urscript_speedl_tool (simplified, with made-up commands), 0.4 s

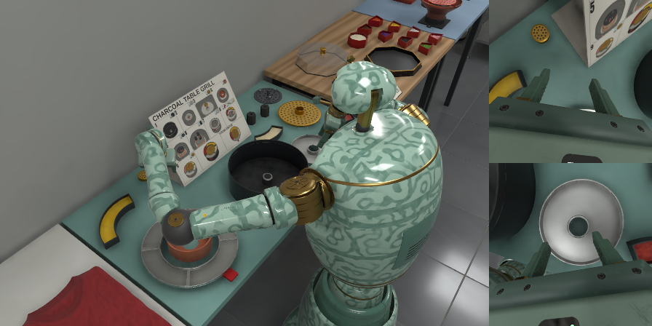R 293 1050 1306, -33 94 -3, 19 9 98, 72. L -271 995 1075, -2 89 45, 100 0 4, 68. Base. Camera 1130, 0 67 74, 100 0 0

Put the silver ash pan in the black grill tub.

right: speedl(in_tool([-0.002, 0.019, 0.039, -0.24, 0.08, 0.06]), a=5)
right: rq_move(88)
left: speedl(in_tool([0.000, 0.000, 0.000, 0.00, 0.00, 0.00]), a=5)
left: rq_move(98)
set_base([0.000, 0.000, 0.000])
